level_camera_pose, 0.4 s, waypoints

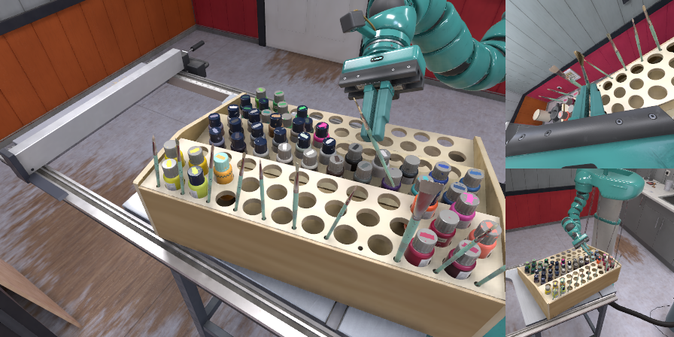R 152 320 386, -26 42 -87, -80 41 44, 5. Camera 609, -4 70 71, 100 6 0
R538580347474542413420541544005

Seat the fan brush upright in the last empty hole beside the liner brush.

R536578327469531410406505534000
